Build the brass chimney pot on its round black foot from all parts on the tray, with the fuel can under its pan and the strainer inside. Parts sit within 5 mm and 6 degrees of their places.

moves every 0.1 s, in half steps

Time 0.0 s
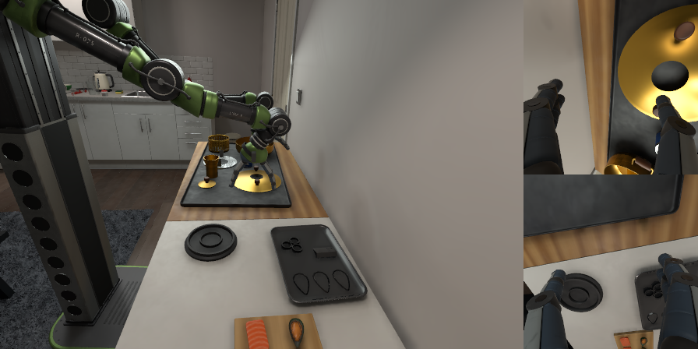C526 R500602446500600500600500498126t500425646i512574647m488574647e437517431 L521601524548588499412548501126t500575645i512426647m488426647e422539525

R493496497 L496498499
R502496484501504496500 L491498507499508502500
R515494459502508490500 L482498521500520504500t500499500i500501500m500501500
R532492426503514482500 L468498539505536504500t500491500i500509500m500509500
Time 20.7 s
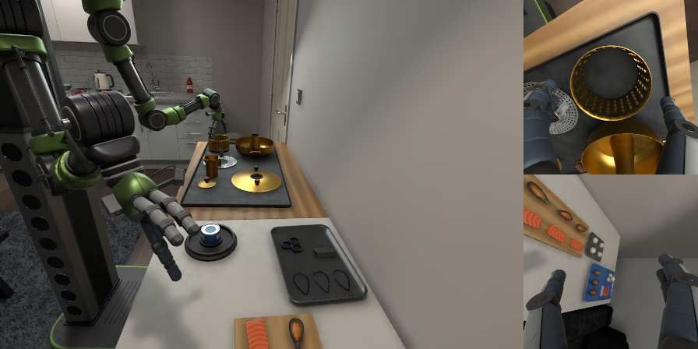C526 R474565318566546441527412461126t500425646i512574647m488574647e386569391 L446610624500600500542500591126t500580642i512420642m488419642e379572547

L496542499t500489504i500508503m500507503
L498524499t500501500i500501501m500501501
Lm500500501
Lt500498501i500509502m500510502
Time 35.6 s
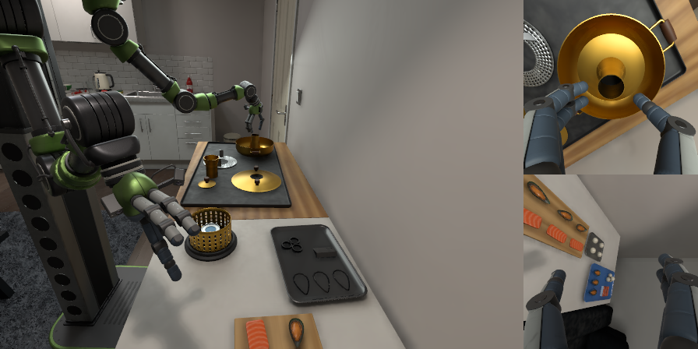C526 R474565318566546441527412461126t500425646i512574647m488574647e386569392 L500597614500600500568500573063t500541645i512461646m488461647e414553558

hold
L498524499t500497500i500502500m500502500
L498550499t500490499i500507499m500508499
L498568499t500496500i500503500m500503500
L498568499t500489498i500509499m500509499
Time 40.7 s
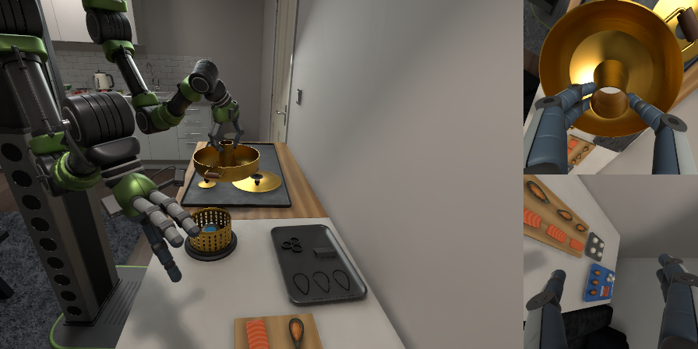C526 R474566318566546441527412461126t500425646i512574647m488574647e385569392 L476572454500600501584500555039t500528645i512472647m488472646e402560493

L473492354498508499500t500474491i500523492m500523493
L473496354498506499500
L473502354498506499500
L473510355498506499500
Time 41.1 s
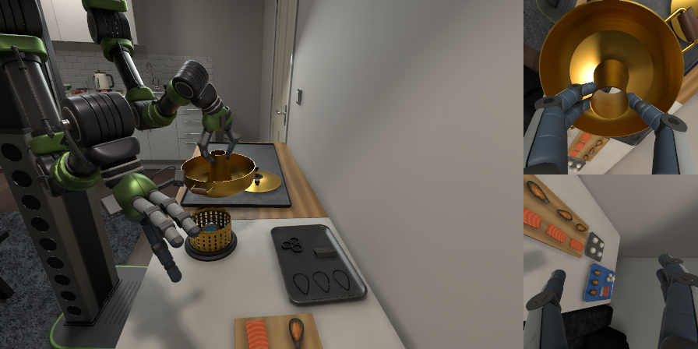C526 R474566318566546441527412461126t500425646i512574647m488574647e385569392 L472573430500600501586500552039t500528645i512472646m488472647e403553481

L473522360498508499500
L475536371
L480550403
L487554438498502499500
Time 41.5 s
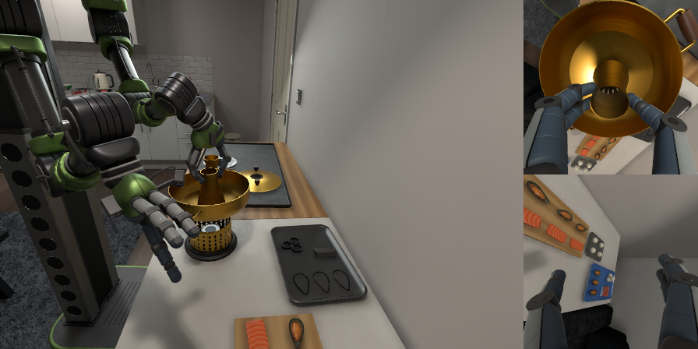C526 R474566318566546441527412461126t500425646i512574647m488574647e385569392 L469580410500600501587500549039t500528645i512472647m488473647e402545470

L491540471498502499500
hold
hold
hold
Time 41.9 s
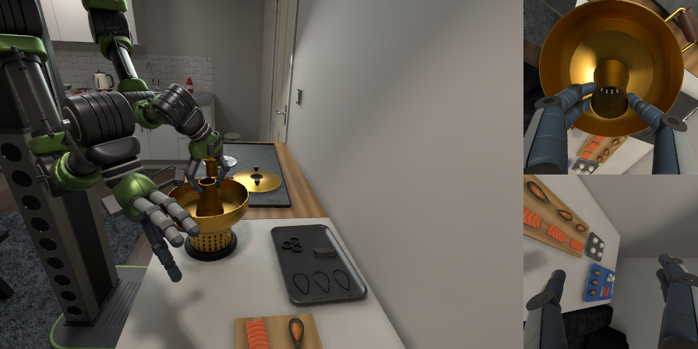C526 R474566318566546441527412461126t500425646i512574647m488574647e385569392 L468584408500600500587500549039t500528645i512472646m488473647e402544468

hold
hold
hold
hold
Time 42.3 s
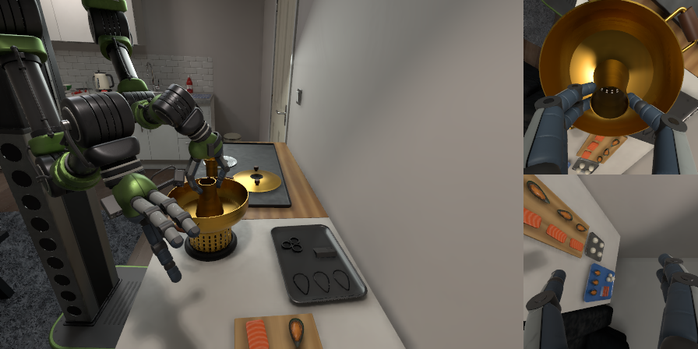C526 R474566318566546441527412461126t500425646i512574647m488574647e385569392 L468585408500600500587500549039t500528645i512472646m488473647e402544468

L498490506
hold
hold
hold
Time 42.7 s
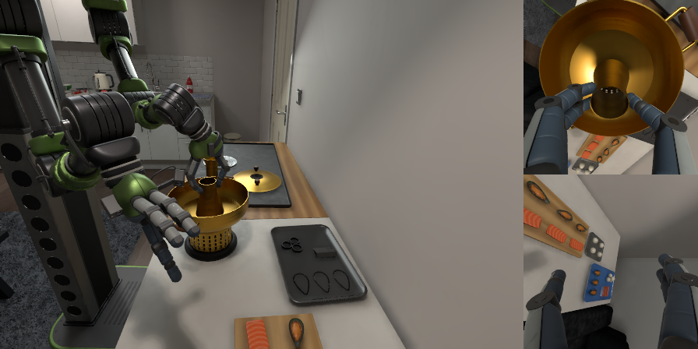C526 R474566318566546441527412461126t500425646i512574647m488574647e385569392 L468584408500600500587500549039t500528645i512472646m488473647e402544468

hold
L499504504499500502500
L499516504500500504500
L499528504
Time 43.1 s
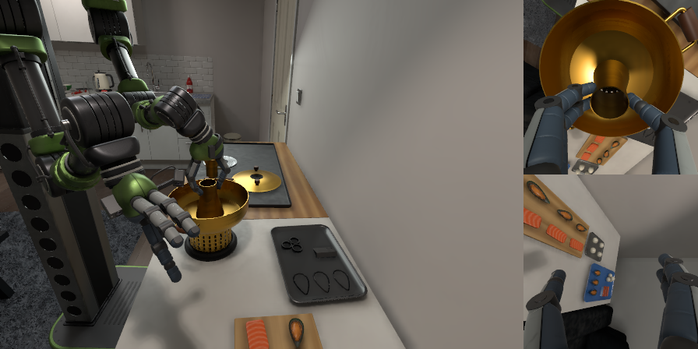C526 R474566318566546441527412461126t500425646i512574647m488574647e385569392 L469587408499600500587501549039t500528645i512472646m488473647e402544468

L499528504
L497520503
hold
hold
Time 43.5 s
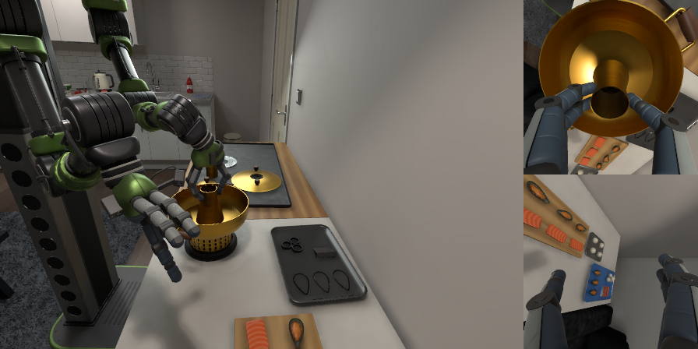C526 R474566318566546441527412461126t500425646i512574647m488574647e385569392 L469590408498600500587502549039t500528645i512472646m488473647e402544469

L497494503
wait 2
L497500503t500487497i500512497m500512497
Lt500501500i500501500m500501500
Lt500501500i500499500m500499500
Lt500502500i500497500m500497500
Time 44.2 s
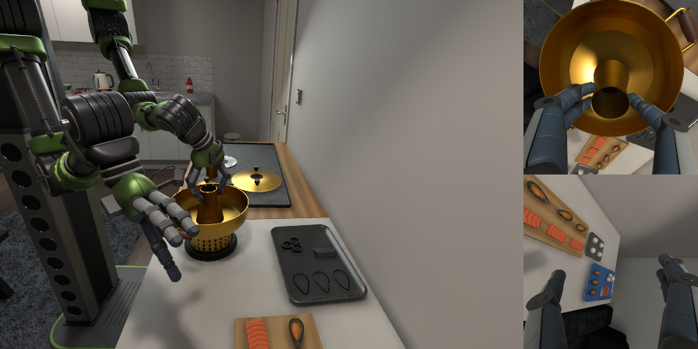C526 R474566318566546441527412461126t500425646i512574647m488574647e385569392 L469590408498600500587501549043t500531645i512471647m488471647e402544469

Lt500503500i500496500m500496500
Lt500506500i500493500m500492500
Lt500507500
Lt500504500m500496500
hold
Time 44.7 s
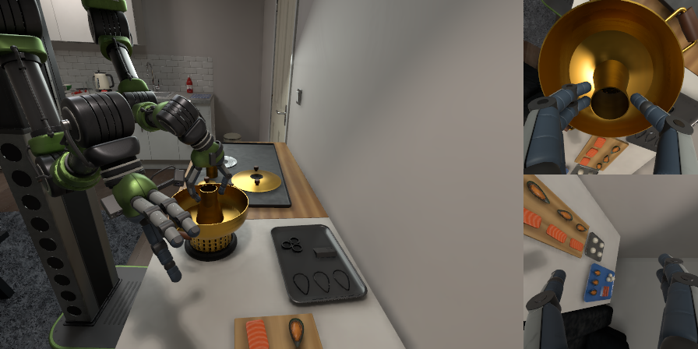C526 R474566318566546441527412461126t500425646i512574647m488574647e386569392 L469591408498600500587502549056t500538645i512464647m488464647e402544469

hold
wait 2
L499468502498500499500
L499438504497500497500
L497406507495498496500
